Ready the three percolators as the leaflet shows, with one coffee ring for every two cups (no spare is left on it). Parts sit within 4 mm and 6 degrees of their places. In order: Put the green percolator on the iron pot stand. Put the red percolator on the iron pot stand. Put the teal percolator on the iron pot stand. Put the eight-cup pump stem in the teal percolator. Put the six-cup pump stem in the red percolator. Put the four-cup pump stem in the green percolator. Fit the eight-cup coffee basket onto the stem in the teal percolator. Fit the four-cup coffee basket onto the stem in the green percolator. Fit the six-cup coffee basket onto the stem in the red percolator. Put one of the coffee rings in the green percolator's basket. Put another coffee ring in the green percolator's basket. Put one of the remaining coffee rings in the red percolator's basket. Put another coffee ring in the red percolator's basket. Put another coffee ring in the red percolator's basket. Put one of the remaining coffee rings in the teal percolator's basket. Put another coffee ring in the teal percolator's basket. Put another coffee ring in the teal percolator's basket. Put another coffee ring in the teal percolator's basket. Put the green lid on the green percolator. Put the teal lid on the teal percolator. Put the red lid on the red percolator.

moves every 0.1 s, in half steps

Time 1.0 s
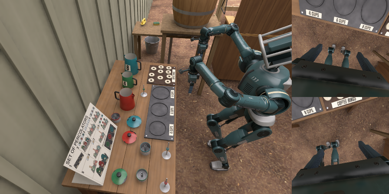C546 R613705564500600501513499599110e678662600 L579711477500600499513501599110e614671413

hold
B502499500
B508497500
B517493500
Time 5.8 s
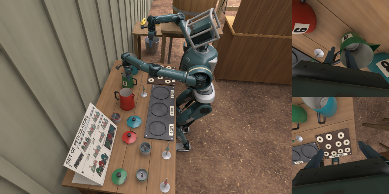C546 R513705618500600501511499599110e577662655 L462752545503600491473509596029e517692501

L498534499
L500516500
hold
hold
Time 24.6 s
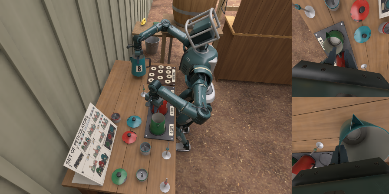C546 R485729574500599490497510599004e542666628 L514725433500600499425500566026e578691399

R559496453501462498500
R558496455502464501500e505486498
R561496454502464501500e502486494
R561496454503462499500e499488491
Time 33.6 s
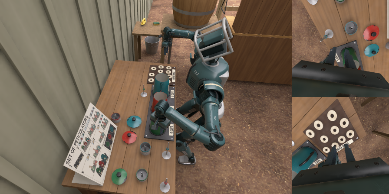C546 R548724607501600501549499587027e616692627 L522725394500600499425500566026e585691360

hold
hold
hold
hold
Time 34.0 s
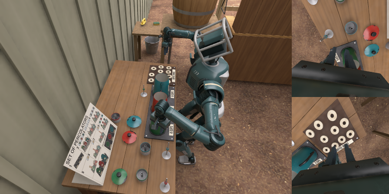C546 R547724608501600501549499587027e616692627 L522724394500600499425500566026e585691360

L516508487500504500506
L536516472500508500500
L553524455500512500500
L564530446500514500500
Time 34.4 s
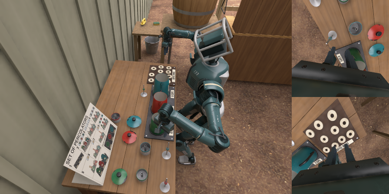C546 R548724608501600501549499587027e616692627 L528727388499600499428500570032e594695359

L559528453501514498500
L543520466501510498500
L520508484
hold
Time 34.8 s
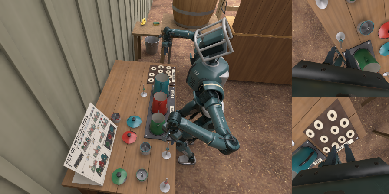C546 R548724608501600501549499587027e616692627 L538732381500600500434500575032e606700359

L500500500498500499500
hold
L500502500
L497516501
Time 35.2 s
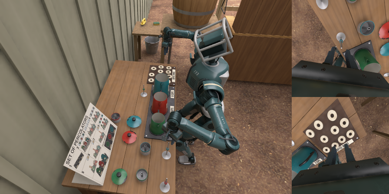C546 R548724608501600501549499587027e616692627 L538732381500600499434501575032e605700359

L495534502
L495550502
L497554501500500500468
L500544500
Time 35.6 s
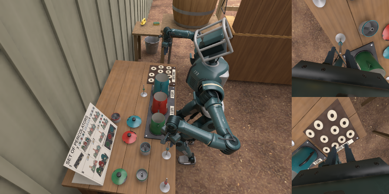C546 R548724608501600501549499587027e616692627 L537741381501600499434501575030e607700359

L500532500
L500516500
hold
hold
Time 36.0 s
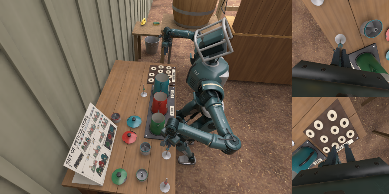C546 R548724608501600501549499587027e616692627 L537746381500600499434501575007e608700359

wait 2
L500498500
L499484502
L499468508
L500452526500502500500
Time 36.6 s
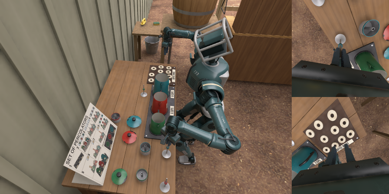C546 R548724607501600501549499587027e616692627 L537741383500600499434501575007e607700359

L499442543500504500500e471498497
L499434560500504500500e458492496
L499430571500506500500e445480497
L499426575501506498500e434472498
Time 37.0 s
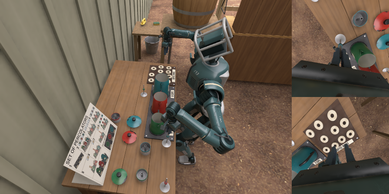C546 R548724608501600501549499587027e616691627 L537726396500600499437501577007e598697359

L499426575501504498500
L499426575501504498500
L500426578502506501500
L499428580502506501500
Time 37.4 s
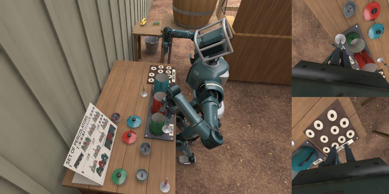C546 R547724608501600501549499587027e616692627 L536710412500600499439501580007e582688360

L498434582501506498500
L498438588501506498500
L498446592
L498454597502506501500e431434551
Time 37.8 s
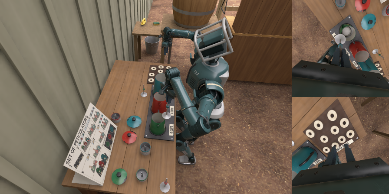C546 R547724608501600501549499587027e616692627 L536699429500600499442501581007e565675368

L500460600502508501500e437434558
L499470601502508501500e438440565
L497478605500508500500e439444574
L497486605501508498500e443450578
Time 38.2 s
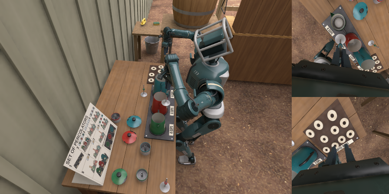C546 R548724608501600501549499587027e616692627 L536691454500600498447502585007e551661383

L499494606503508499500e451458581
L497498605502508501500
L497500605502506501500
L496500607502506501500
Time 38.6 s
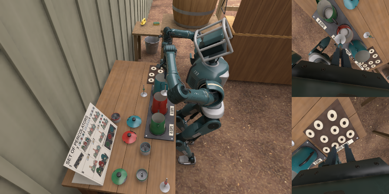C546 R547724608501600501549499587027e616692627 L536691477500600499452501588007e541653402

L497500605502508501500e471474596
L497500605500508500500e479476597
L496500607502508501500e484482602
L497502605502506501500e489490599
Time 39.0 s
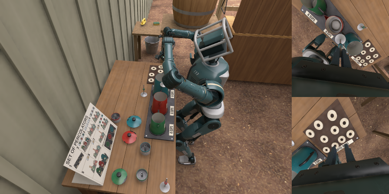C546 R548724608501600501549499587027e616692627 L536691500500600499457501590007e536648424

L497500605502506501500e494494602
L497500605502508501500e501498602
L496500598502508501500e506500596
L496500576
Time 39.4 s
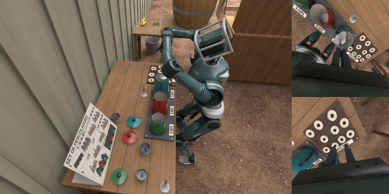C546 R547724608501600501549499587027e616692627 L535691522501600499462501592007e536647446

L495500552499504502500
L496500524
hold
hold
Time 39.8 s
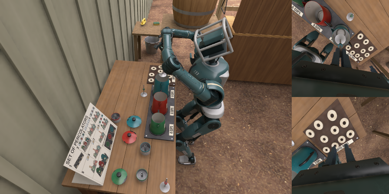C546 R548724608501600501549499587027e616691627 L535691527500600499463501593007e537648453

hold
L497520501
L497546503502500501500
L495572502
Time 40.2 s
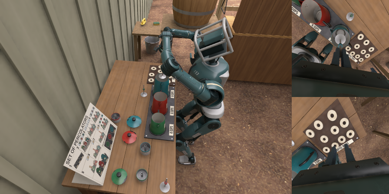C546 R548724608501600501549499587027e616691627 L535697527499600500463500593007e536650453

L497590501
L500602500
L500602500e480538500
L500604500e482538501
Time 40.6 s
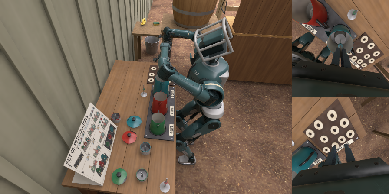C546 R548724608501600501549499587027e616692627 L535719527499600499463500593007e531658453

L500598500e482540506
L500580500e486534507
L500562500e491526505
L500544500
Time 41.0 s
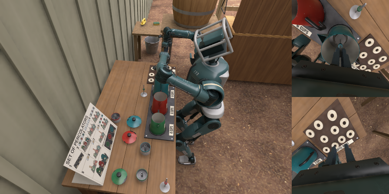C546 R548724608501600501549499587027e616692627 L535736527500600500463500593007e528665454

L500532500
L500526500
L500526500
L500516500
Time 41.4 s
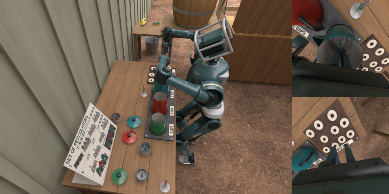C546 R548724608501600501549499587027e616692627 L534742527499600500463500593007e527669455

hold
hold
L501500498
L503500499
L503500499
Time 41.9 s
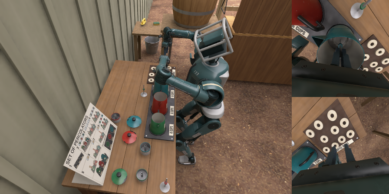C546 R547724608501600501549499587027e616692627 L535742527499600500463500593007e527669455

L503500499500500500517
hold
hold
hold
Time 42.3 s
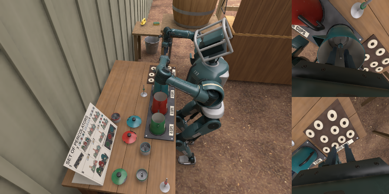C546 R548724608501600501549499587027e616692627 L535742527499600500463500593024e527669455

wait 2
L498496499
L500478500
L501458498
L499438487
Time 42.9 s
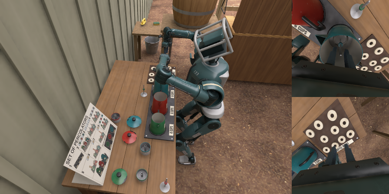C546 R547724608501600501549499587027e616692627 L535737527499600500463500593024e527667454

L499430467
L498450436500494500500
L499478409500490500508e501476409
L499494393500488500500e502486397
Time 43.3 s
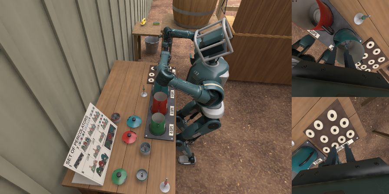C546 R548724608501600500549499587027e616692627 L535727514499600500459500591024e528660440

L498500391498488499500e507494395
L497502393498490499500e514500393
L497502393498490499500e521504392
L497502393498490499500e528510391
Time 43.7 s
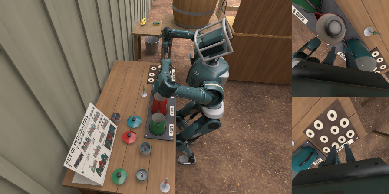C546 R548724608501600500549499587027e616692627 L534726491499600500452500588032e531660416

L498504391498490499500e537514390
L498504391498490499500e546520391
L498504391498490499500e555526395
L498504391498492499500e564530399
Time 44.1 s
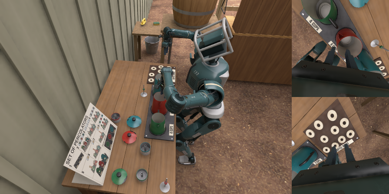C546 R547724608501600500549499587027e616692627 L534727467499600500446500584032e541664392

L497506393498492499500e571538404
L496506390500490500500e582544408
L498508391498488499500
L498508391498488499500
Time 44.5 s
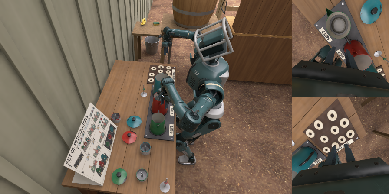C546 R548724607501600500549499587027e616692627 L533728444500600500440500580032e558674373

L498510391498488499500
L496510390498488499500
L496510390498488499500
L496510390497490501500
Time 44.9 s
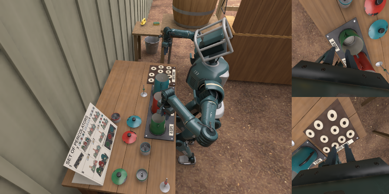C546 R548724608501600500549499587027e616692627 L533730421500600500433500574032e578687361

L496512390497490501500
L498510391498490499500
L497510388498488499500e562542496
L497510388498488499500e550538499
